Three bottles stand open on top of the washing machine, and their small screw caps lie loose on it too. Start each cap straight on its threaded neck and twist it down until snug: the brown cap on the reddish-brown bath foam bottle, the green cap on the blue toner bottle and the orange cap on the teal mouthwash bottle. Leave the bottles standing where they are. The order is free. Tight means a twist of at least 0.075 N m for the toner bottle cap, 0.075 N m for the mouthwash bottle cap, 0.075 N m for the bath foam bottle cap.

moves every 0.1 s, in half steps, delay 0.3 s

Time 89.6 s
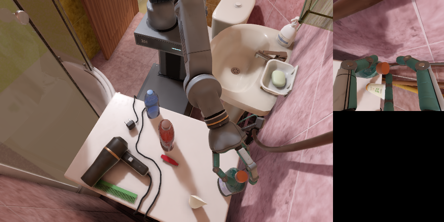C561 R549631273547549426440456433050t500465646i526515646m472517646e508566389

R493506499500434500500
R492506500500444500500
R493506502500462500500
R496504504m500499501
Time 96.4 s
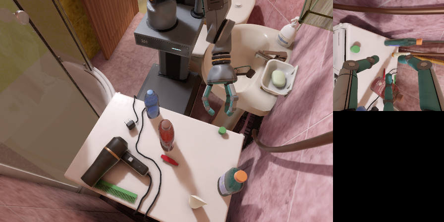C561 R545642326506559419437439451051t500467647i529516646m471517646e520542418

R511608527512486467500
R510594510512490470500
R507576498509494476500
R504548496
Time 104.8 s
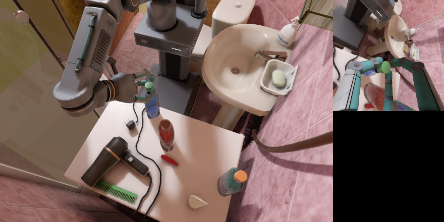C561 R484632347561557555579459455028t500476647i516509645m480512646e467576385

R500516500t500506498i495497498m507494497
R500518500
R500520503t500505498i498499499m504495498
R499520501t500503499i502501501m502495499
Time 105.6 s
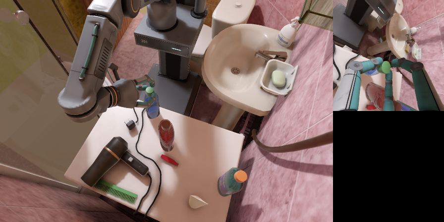C561 R484637346561557555579459455026t500476646i514508644m481512646e467580384

Rt500503499i499500500m501495499
Rt500506498i495497498m506492497
Rt500509497i491495496m510490495
Rt500519491i480488488m522483486
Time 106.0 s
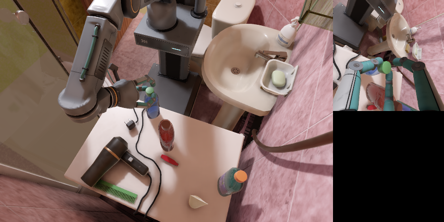C561 R484638346561557555579459455029t500477646i517510645m481513646e467580384

Rt500529483i471483477m533476473
Rt500531481i474485477m535473468
Ri478487480
R500504500i479488481
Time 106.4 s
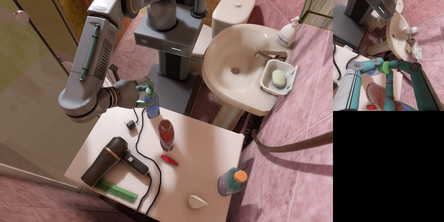C561 R484638346561557555579459455020t500478646i508505641m483513646e467580384

R500506500
R501508501i478488481m534472469
R501508501500502500500
R501510501500514500500
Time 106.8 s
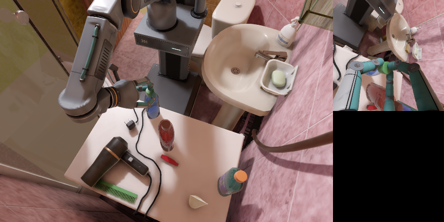C561 R484638346561557555579459455016t500480645i505503639m484514645e467580384

R500512503500526500500m533471468
R499512504500542500500
R499512504499552501500
R499512504499558501500
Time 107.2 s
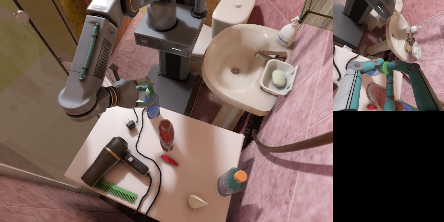C561 R484638346563557553577459452016t500480645i505503639m484514645e467579384

R499512504499560501500i477488480m532470468
R499512504499560501500
R499512504500562500500
R500512506500562500500
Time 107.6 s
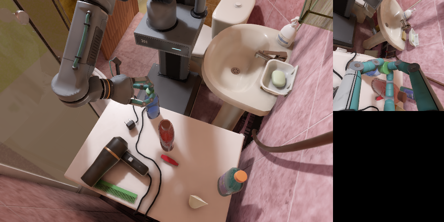C561 R484638346575557534562459433016t500480645i505503639m484514645e463571390

R500512506500562500500
R500512506500562503500i477489481m532469468
R502512504500562503500
R502512504501562501500
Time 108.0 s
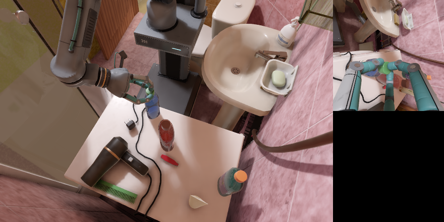C561 R484638345582556508536459417016t500480645i505503639m484514645e460561399

R502512504501562501500
R502512504501562501500i477490481m531468468
R502512504501562501500
R502512504501562501500
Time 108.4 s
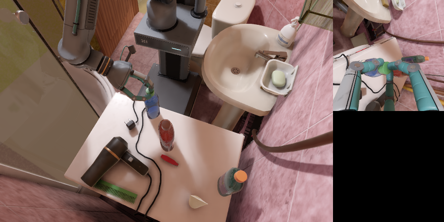C561 R484638345580557480507459409016t500480645i505503639m484514645e461551408

R502512504501562501500
R503512503501562501500
R503512503501560501500m531467467
R503512503501556501500
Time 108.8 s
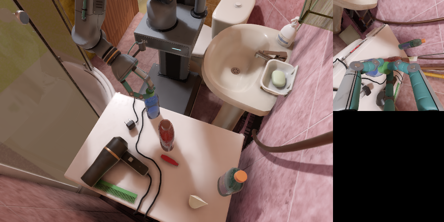C561 R484638345569557455477459412016t500480645i505503639m484513645e464544416

R502512504501548501500
R502512504501534501500
hold
hold
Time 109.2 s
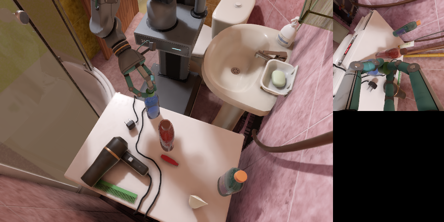C561 R484638345552556436451459423016t500480645i505503639m483513645e469538423

Rt501530482i477491481m530466467
hold
hold
R499508501t500516492i487496491m518480486
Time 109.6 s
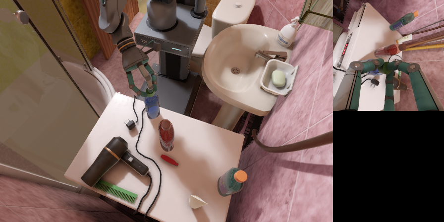C561 R484638345545557431443458429016t500480645i505503639m483513645e473536425

R499504501t500499500i499500500m501500500
R499500501t500498500i502501500m498501500
R497498500503498500500t500496500i504502500m497501500
R499496499500482500500t500492500i514507503m493501500
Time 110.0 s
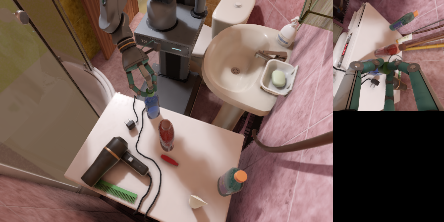C561 R484638345544557431443458429016t500479645i505503639m483514646e473536425

R497496497500462500500t500490501i516509506m491501500
R496498496500442500500t500493501i515509506m493500500
R496502496500428500500t500498501i510506504
R494504497500420500500i506504503m499500501
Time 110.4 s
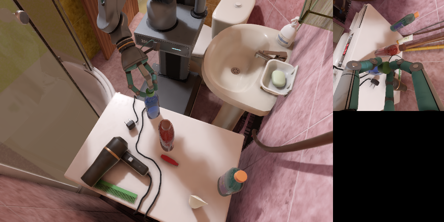C561 R484638345547557433446459427029t500473645i512507641m479516646e472536425

R494504497500416500500m500500501
R494504497500416500500i502501501
R494504497501416501500
R497504497501416501500i501500500
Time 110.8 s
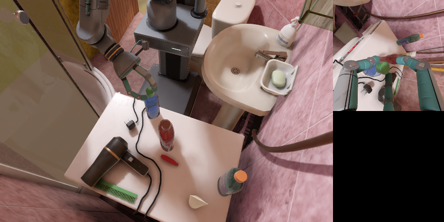C561 R484637345569557455477458412045t500469646i525515646m473516646e466541419

R497504497501414501500
R498504496500414500500
R498504496500414500500
R501504496500416500500
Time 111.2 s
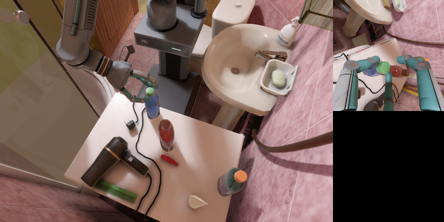C561 R484637345581557491519459411046t500469646i526515647m473516647e461551408

R503502497500416500500
R503502497500422500500
R503502497500432500500
R501504499500454500500
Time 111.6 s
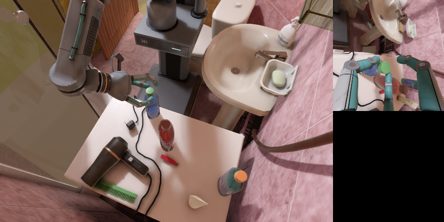C561 R484638345577557529557459429046t500469646i526515647m473516647e462565394

R500504500500474500500
hold
hold
hold
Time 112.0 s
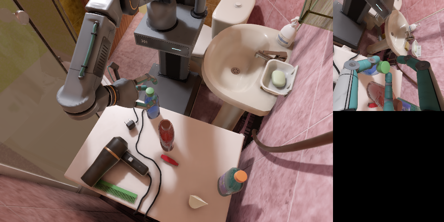C561 R484638345562558553578459453046t500469646i526515647m473516647e466578385

hold
R500504500t500504500i495497500m505497500
hold
Rt500504500i495497500m505497500
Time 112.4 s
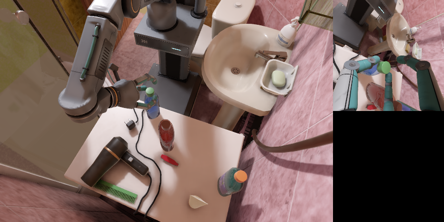C561 R484638346561557555579459455046t500469646i526515647m473516647e467580384

Rt500504501i495497500m505497500
Rt500504501i495497500m505497500
Rt500505500i495497500m505497500
Rt500500499i495497499m500499499
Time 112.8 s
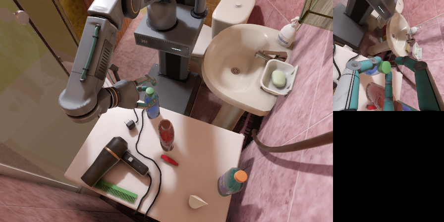C561 R484638345561557555579459455036t500473646i522512647m478513647e467580383

Rt500500499i495497500
Ri495497500
hold
Ri495497500
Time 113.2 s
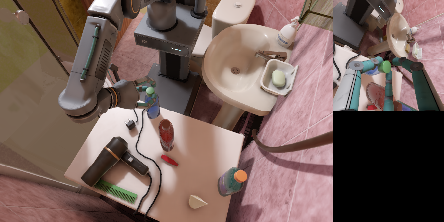C561 R484638345561557555579459455029t500475647i516509647m480512647e467580383

Ri495497500
Ri495497500
Ri495497500
R499504501i495497500
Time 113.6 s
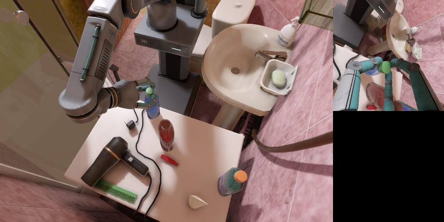C561 R484638345561557555579459455026t500475647i511506647m479512647e467580383

Rt500513495i485492490m515491493
R500508503t500523489i474485477m528484483
R500512503500502500500t500532481i464479461m537478470
R500512503500514500500t500531481i464479461m537477468
